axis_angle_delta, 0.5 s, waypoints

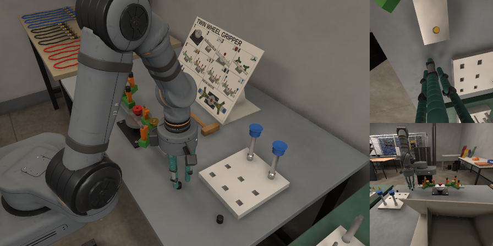R 390 -66 892, 1 0 -100, 86 50 1, 32. Base. Camera 108 -520 1523, 43 65 -63, 83 -56 0

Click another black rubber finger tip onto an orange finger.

position: -0.1 0.1 -2.4; rotation: 0.49 -0.39 -0.78 0.1
base: 0.0 0.0 0.0
